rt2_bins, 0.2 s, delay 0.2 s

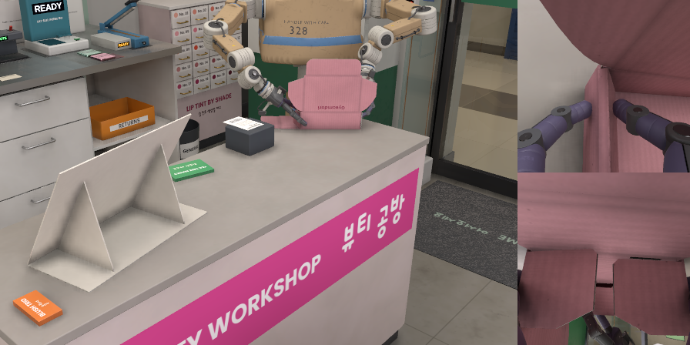R 503 -92 28, 3 80 -60, -100 2 -2, 126, tips 0 -79 144, 0 80 144. L 541 102 50, 63 -27 -73, -2 -95 32, 16, tips 0 16 145, 0 -17 145. Base. Camera 2619 -375 775, -91 6 -41, 6 100 0

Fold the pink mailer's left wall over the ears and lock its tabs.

0 128 127 128 128 128 128 0 128 128 128 128 128 128 128 126 122 153 123 127 214 128 129 128 128 126 129 128 128 128
